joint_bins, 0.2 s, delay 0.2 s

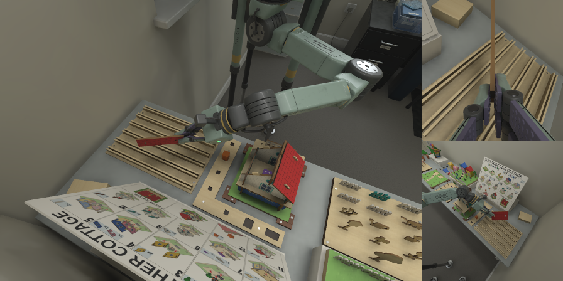R joints -69 88 80 111 59 56 11, 734 -67 127, 24 -75 -61, -77 -53 35, 3. Torso joints 605. Base. Camera 1004 153 621, -50 -24 -83, -43 90 -1

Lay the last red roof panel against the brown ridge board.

106 127 125 137 122 125 111 0 128 128 128 128
